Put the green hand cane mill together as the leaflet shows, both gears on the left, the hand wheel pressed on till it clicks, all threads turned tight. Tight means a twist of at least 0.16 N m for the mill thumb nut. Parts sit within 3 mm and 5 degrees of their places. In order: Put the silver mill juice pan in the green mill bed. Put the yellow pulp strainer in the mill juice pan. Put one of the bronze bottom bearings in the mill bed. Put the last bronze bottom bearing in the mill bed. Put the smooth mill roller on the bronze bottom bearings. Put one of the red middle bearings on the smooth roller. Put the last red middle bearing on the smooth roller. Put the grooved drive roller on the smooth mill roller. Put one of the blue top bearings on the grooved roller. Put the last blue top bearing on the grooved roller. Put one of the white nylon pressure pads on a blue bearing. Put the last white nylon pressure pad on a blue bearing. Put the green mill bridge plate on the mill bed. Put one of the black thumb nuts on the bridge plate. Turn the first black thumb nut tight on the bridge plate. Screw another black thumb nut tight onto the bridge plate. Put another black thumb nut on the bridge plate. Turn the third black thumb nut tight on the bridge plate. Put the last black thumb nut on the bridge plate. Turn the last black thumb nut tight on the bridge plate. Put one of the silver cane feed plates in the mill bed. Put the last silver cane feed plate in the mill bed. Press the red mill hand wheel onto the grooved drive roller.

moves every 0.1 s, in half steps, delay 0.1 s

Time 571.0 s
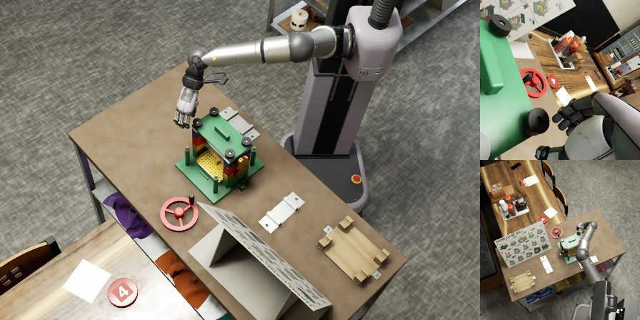C557 R475865518500600500463500407034t513516605i518563605m503562605r490563602e553803542

R513500479
R529498459
R557498451
R582498457
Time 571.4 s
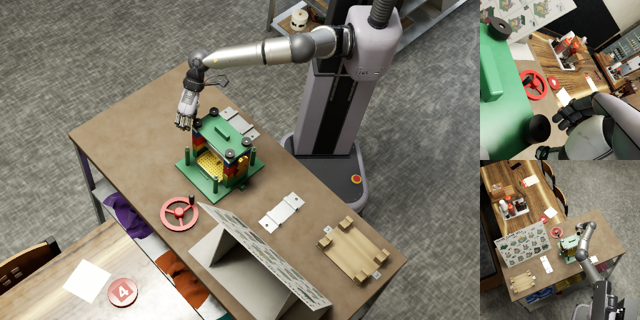C557 R477865515500600500462500407036t510514605i518563605m503562605r490563602e557803539

R596498474t507505500
R589496494t510511500
R545498528t503505500
R494498553t500501500
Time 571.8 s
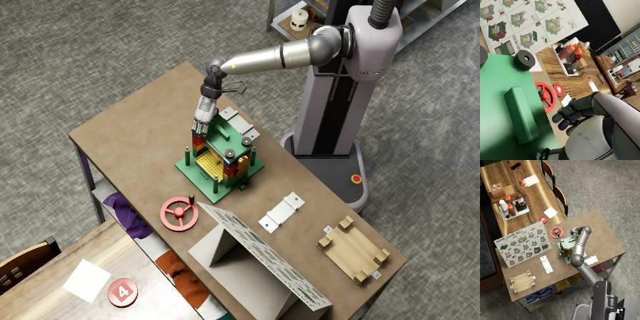C557 R492865511500600500463500407034t513516604i518563605m503562605r490563602e569799537

R443498561
R411498553t499499500
R401500534r499496500
R415500514r499495500
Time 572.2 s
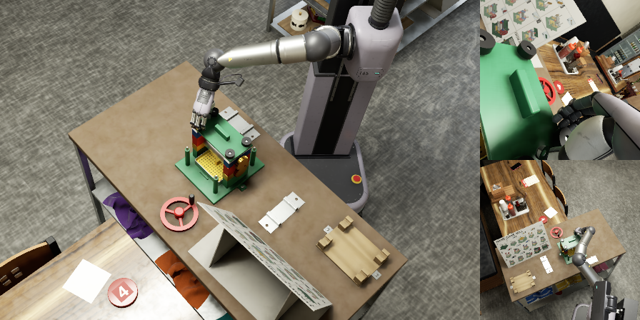C557 R483864518500600499464500407037t513516605i518565606m504567606r490565602e557800541

R457500482r500499500
R509496450
R562496437e551492477
R594498446
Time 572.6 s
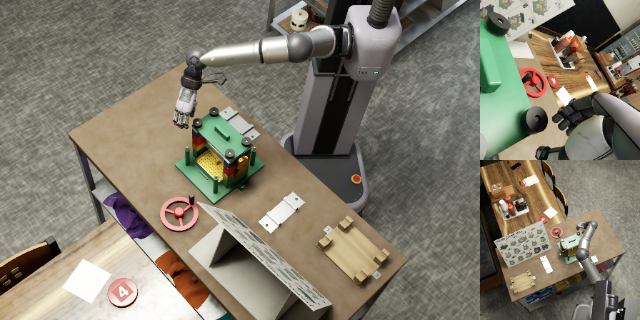C557 R477865514500600500463500407036t508514604i518563605m503563605r490563602e556803540

R603498472
R592496494t511511501
R546500526t504506500
R497500550t501502500
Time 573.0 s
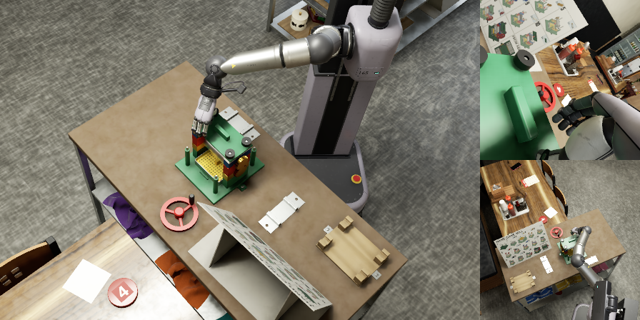C557 R492865511500600500463500407034t513516605i518563605m503562605r490563602e569798538

R455500556t499500500
R437500543
R445500516r499497500
R461502496502494501500r499493499
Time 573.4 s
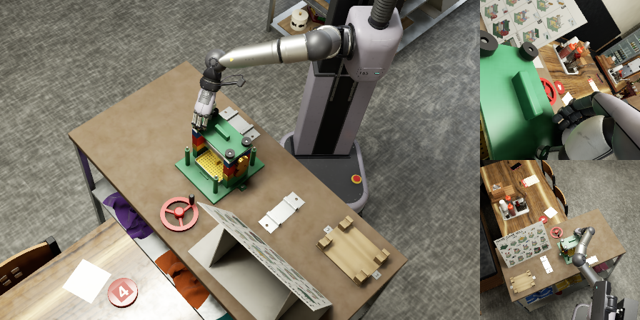C557 R486865517500600499464500407035t513517605i518563605m505566606r490567602e561799540

R481500489500456500500
R496498492500420500500r500499500
R503498497500428500500
R502498501500460500500
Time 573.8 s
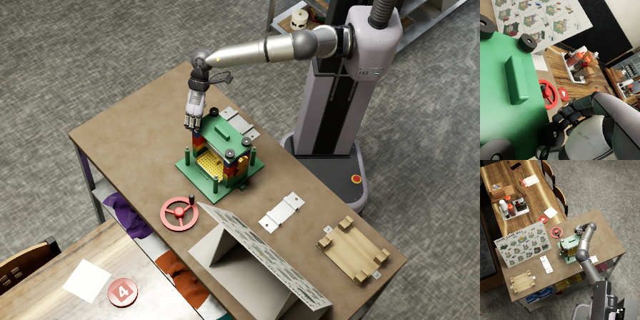C557 R482865517500600500492500400033t513516605i518563605m503563605r490563602e551802544

hold
hold
hold
Rt500505500i500496500m500496500r500496500
